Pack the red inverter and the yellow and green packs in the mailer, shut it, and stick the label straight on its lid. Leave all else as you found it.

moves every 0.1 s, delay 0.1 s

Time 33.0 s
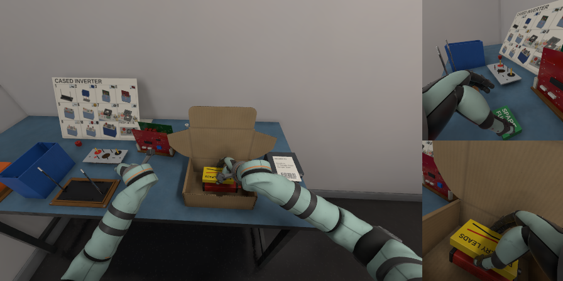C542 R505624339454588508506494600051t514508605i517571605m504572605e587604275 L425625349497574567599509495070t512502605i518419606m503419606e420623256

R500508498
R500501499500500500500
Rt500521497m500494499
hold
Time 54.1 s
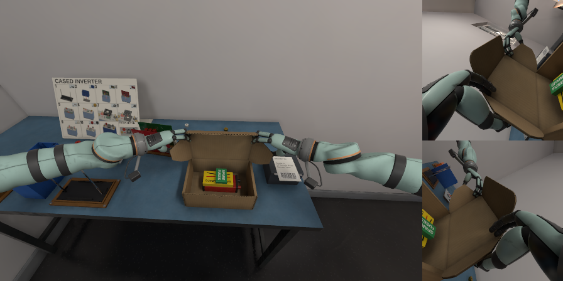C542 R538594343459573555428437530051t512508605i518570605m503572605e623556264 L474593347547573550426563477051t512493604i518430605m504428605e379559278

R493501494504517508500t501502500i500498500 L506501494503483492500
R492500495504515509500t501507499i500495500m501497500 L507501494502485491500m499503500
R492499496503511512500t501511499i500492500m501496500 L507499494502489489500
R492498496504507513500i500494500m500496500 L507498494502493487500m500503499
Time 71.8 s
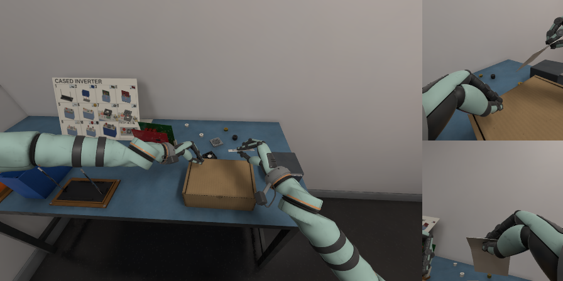C542 R516589336435543563517428567000t513533604i518540605m503545605e583623245 L489608343562578493472514405000t512466604i517460605m504459604e394549294

R474499495501500500500e474507502
R486498497e486503502 Li501501500
R496499498
hold
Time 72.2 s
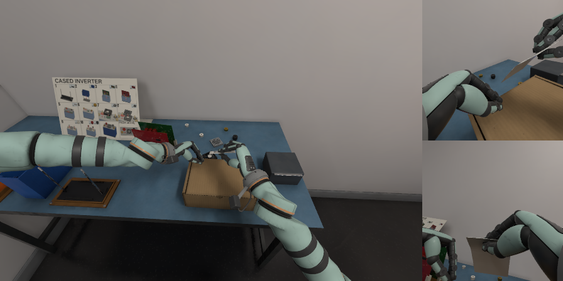C542 R506589335435542563518427566000t513533604i518540605m503545605e576625246 L489608343562578493472514405000t512466604i518458605m503459605e395549294

hold
hold
hold
R501499499 L501498499i499503499
R502499499
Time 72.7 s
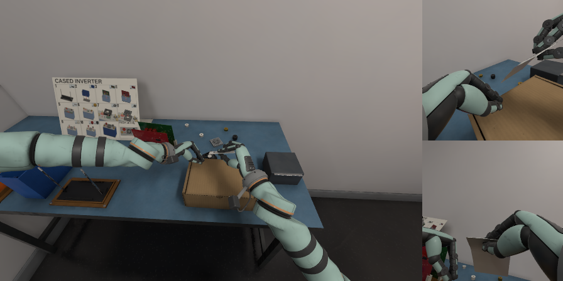C542 R506589335435542563517427567000t513533604i518540605m503545605e576625246 L489608343562578493472514405000t512466604i519458605m503459605e395549294

R502499499
hold
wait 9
Rt503510497m501497499
Li500502499
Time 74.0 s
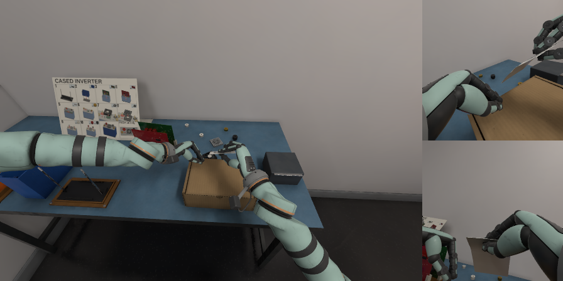C542 R507589335435542563517427567000t513533604i518540605m503545605e576625246 L489608343562578493472514405000t512466604i518458605m503459605e395548294

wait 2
Lt500497499
Li500499500m500500499
Lt501497499
Lt501497499i500499500
Lt501496498i500500499
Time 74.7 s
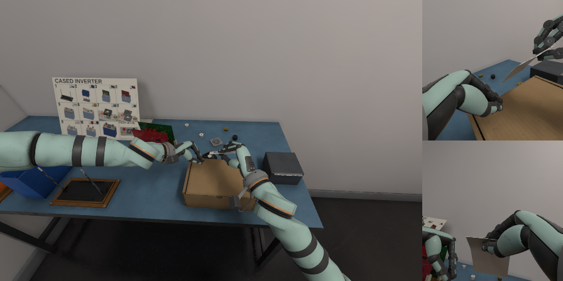C542 R507589335435542563517427567000t513533605i518540605m504545605e576625246 L489608343562578493472514405000t512467604i518460605m503459604e395548294

hold
R500504499500501501500 L502499499
R500516498501503504500 L503500500
R500524496501504506500 L504500501
R499525495500503504500 L505500501i500499500
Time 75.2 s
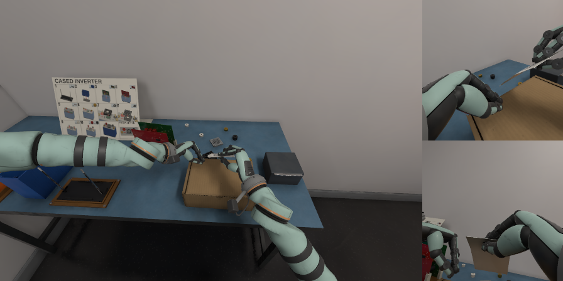C542 R507594334435539565522428566000t513533605i518540605m504545605e573627241 L490609344562578493472514405000t512467604i518460605m503459604e395549294

R499523493500501502500 L506500502
R500521491 L508501504
R500519490 L511501504t501497499
R500516490 L515501503
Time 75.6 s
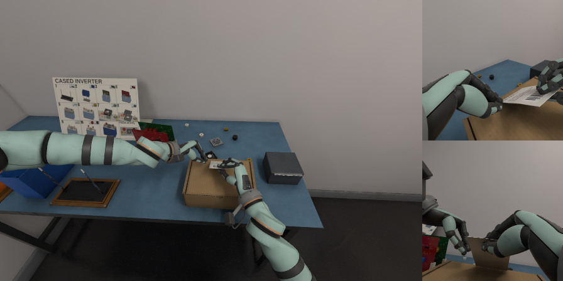C542 R506605332435537566525429565000t513533605i518540605m504545605e567630230 L493610346562578493472513405000t512467604i518460605m503459604e398550296

R500514491 L518502502
R500511493 L520504501
R500508495 L521505500
R500507496 L521506500
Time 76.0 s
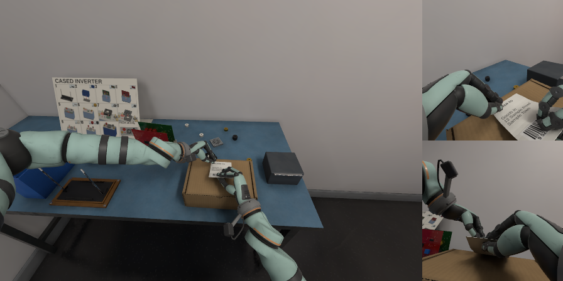C542 R506611329435537566526429565000t513533605i518540605m504545605e564630223 L501611347562578493472513405000t512467604i518460605m503459604e403553300

R500506496 L518507499t500497499
R500503497 L513508499
R500501498 L508507497
R500501499 L504505492e501508500
